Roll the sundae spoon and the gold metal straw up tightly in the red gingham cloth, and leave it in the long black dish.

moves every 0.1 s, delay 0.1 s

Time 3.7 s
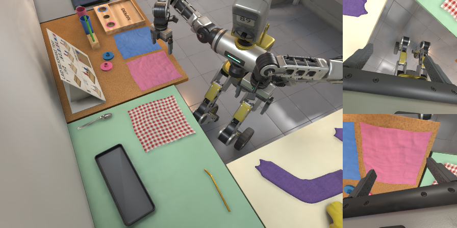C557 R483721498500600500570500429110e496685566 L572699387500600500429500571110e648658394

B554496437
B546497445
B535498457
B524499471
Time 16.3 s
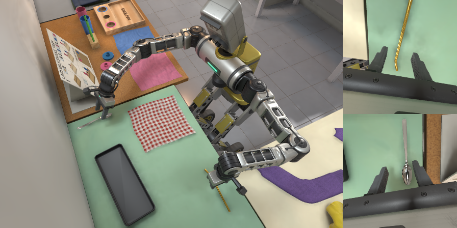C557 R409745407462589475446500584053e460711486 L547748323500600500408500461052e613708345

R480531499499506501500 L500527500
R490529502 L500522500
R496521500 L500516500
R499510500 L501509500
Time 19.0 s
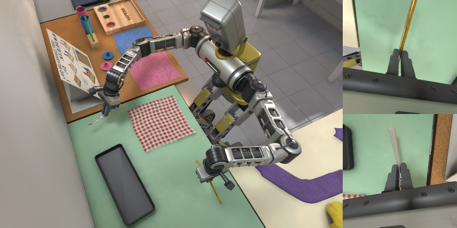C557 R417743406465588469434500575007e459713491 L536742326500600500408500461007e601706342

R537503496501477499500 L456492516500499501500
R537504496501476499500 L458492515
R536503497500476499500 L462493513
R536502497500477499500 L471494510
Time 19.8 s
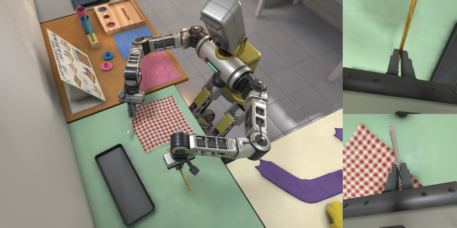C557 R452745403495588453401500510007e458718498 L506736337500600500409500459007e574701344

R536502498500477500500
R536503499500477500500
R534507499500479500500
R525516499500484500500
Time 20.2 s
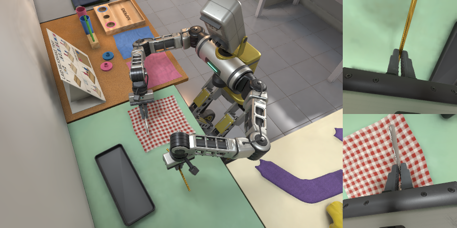C557 R468746403511588455403500475007e458720496 L505736337500600500409500459007e574701344

R515524500500490499500
R507525500
R502520500500499500510
R500511500
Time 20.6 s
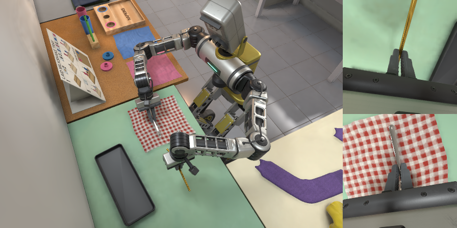C557 R476755403519588457409500459007e459725496 L505736337500600500409500459007e575701343

hold
hold
R499500500
hold
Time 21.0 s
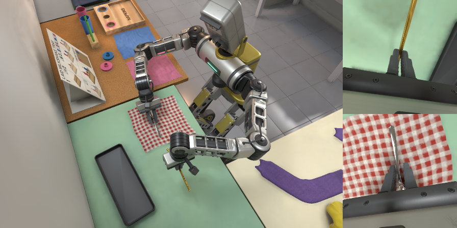C557 R476758403519588457409500459017e459727496 L505736337500600500409500459007e575701343

hold
R500500500
hold
R500498500 L499500501
R500490501 L496502508
R498480504500500500503 L491503517
R492476517501500501500 L486504527
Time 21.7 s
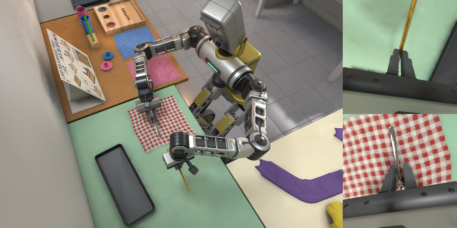C557 R476756403519588457409500459017e459726496 L505737338500600500409500459007e574701344

R486477531502500501510 L482505533e484497505
R483481540502500501500 L479507538
R481486544503500500500 L479507540
R479487546503500501500 L478507540
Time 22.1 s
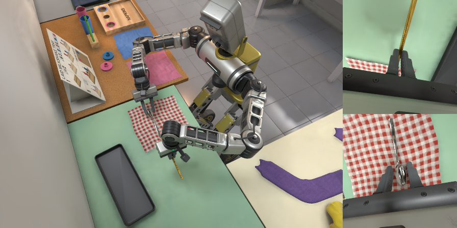C557 R470746414518589459408500460030e457721505 L497739352500600500409500459007e567700346

R479487546503500501500 L478507540
R480487546 L478507540
R480488546502499501500e506490538 L478507540
R480488546503500501500 L478507540
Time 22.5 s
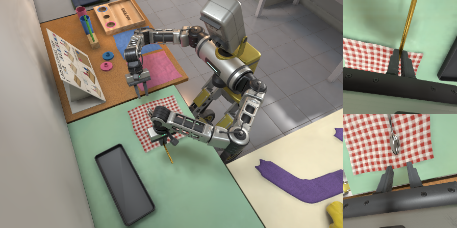C557 R461740434517591462408500460030e458719522 L488742369500600500409500459007e556701350

R480487545503500501500 L479507540
R480488543503500501500 L479508539
R481489541503500501500 L479509538
R486491532 L481512535
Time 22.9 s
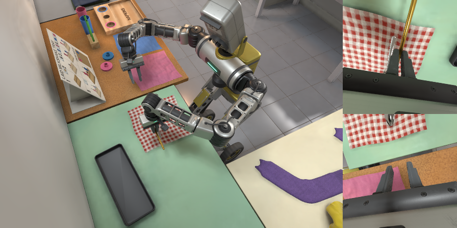C557 R452735454515593465409500459030e461715536 L478745386500600500409500459007e543701358

R491494521 L484515530
R495497510501500500500 L489519521
L493522512
L497521504
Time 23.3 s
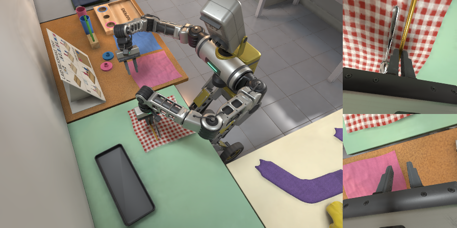C557 R448732464515593467409500460030e464714542 L471752399500600500409500459007e535704366

L499516501500500500510
L500509500
hold
hold
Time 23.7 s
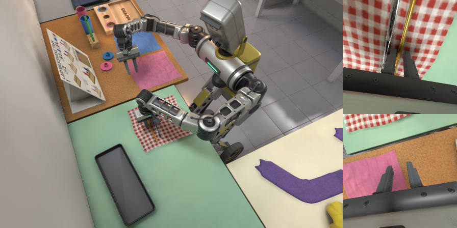C557 R448732464515593467409500460030e464714542 L470759400500600500409500459017e534708367

hold
hold
hold
hold
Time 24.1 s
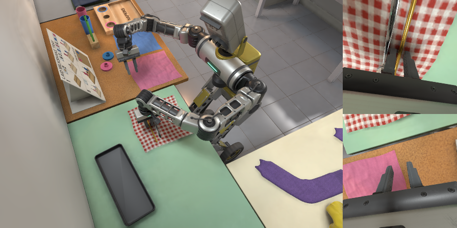C557 R448732464515593467409500460030e464714542 L470759400500600500409500459017e534708367

R502503490 L500493500
R504507478 L500487499501500500505
R505510465 L500484495503500501500
R506513456 L500485490505500502510
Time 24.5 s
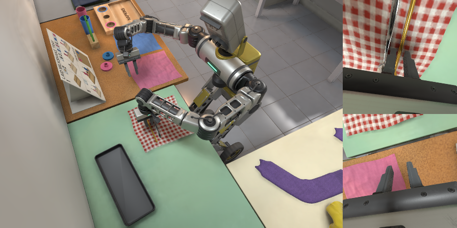C557 R449734460515593467409500459030e462714538 L470756400500600500409500459020e534706367

R508514451 L500485485508500504500
R508514450 L499487480510500505500
R508514450 L499491478512500505500
R508514450 L499495478512500505500
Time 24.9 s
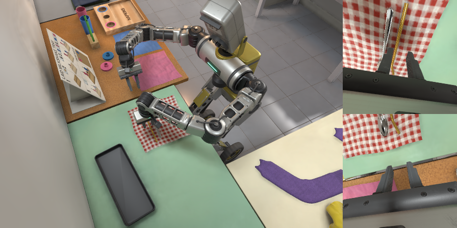C557 R452739439515593468409501459030e458716522 L470749394495599511409500459030e539706361

R508514452 L500497479511500505500
R507513455 L500498482510500504500
R506510465 L499498486508500503500
R504506476 L499498489506500502500
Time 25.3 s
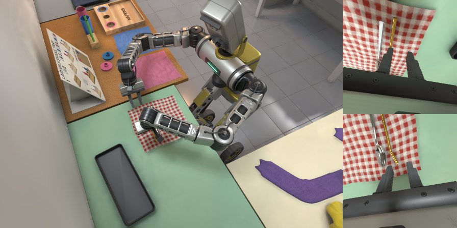C557 R455746418515593468409501459030e457718504 L470748385488595528409500459030e546709356

R502503488 L500499494
hold
hold
hold
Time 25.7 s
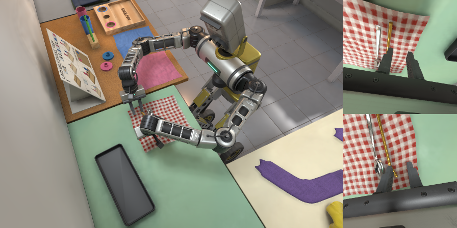C557 R457747412515593467409500460030e458718498 L470747382486593533409501459030e548711354

L500500500500500501500
hold
R497503499 L497504499
R492510497 L492510498
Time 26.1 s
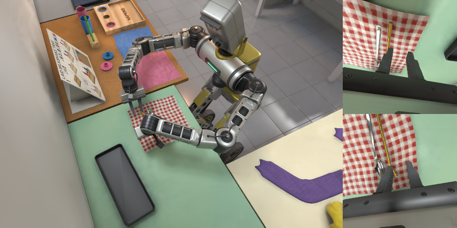C557 R457747412515593467409500460030e458718498 L470747382485593533409500459030e548711354

R489516496 L489516496
R489520495 L489520495
R492520496 L492521496
R496519498 L496519498
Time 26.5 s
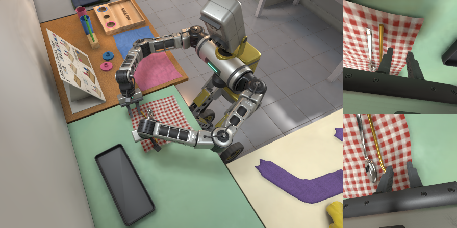C557 R453753410515593467409500460030e458721497 L466753381485593533409500459030e545713356

R499513499 L499513499
hold
L500503500
hold
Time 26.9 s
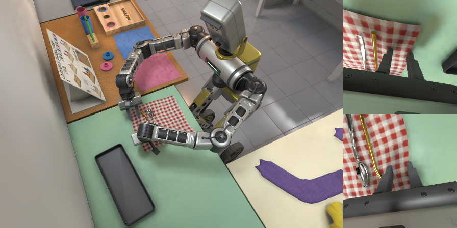C557 R452758410515593467409500460030e459723497 L465758380485593533409500459030e545716357

hold
R501503501501500500495 L501503500500500499495
R502502501501500500490 L502502501500500499490
R502502501 L502502501
R503502501500500500495 L503502501500500500495
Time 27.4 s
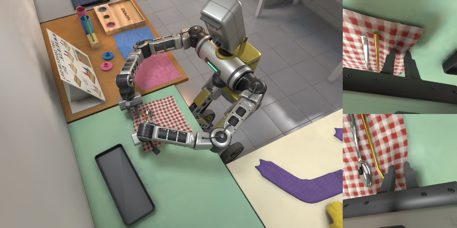C557 R452758410514593467409500459020e459723497 L465758380485593533409500459020e545716357

R503502502 L503502501
R503502502500500500495 L503502501500500499495
L503502501
R502502501501500499497 L503502501500500500497
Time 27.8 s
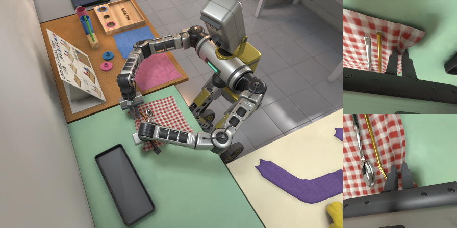C557 R453758410514593467409499459010e458723498 L466758381486593533409500460010e545716356

R503502502 L503502501
R503502502 L503502501
R503502502500500500500 L503502501
L503502501
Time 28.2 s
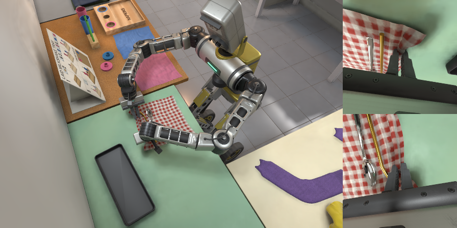C557 R454758411515593467409500459007e458723498 L467758381485593533409500460007e547716355

R501502501
hold
hold
R503494502 L504494501
R507487503 L507487502
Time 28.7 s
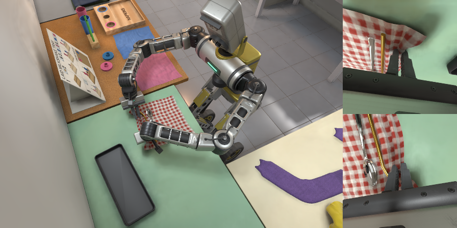C557 R455758411514593467409500459007e458723499 L468758382485593533409500460007e547716355

R512484505 L512484504
R516489508 L516488507
R519493509 L519494508
R520496509 L521497509e517496490
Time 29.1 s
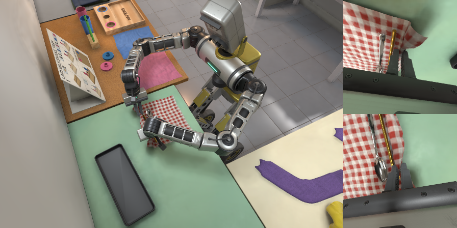C557 R460753413515593467409500459007e458721500 L473753384485593533409500459007e551714352

R521498509 L522498509
R520499510 L521498508
R519501509 L519500508
R518503508 L518503507
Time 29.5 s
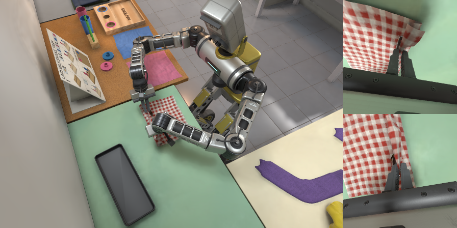C557 R468752417514593467409500459007e457722504 L482752388485593533409500459007e558713348

R516505508 L517505506
R514506507500500500511 L515506505500500499511
R511505506 L512505504
R510503505 L510503504
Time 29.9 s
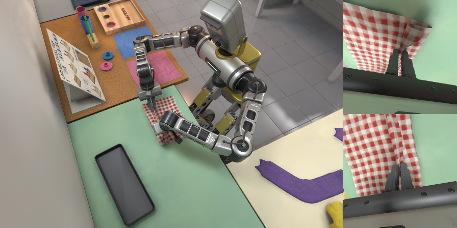C557 R475754421514593467409500459016e458723507 L489754390486593533409500459018e563714346

R508501504 L508502504
R506501503 L506501503
R503500501
R501500500
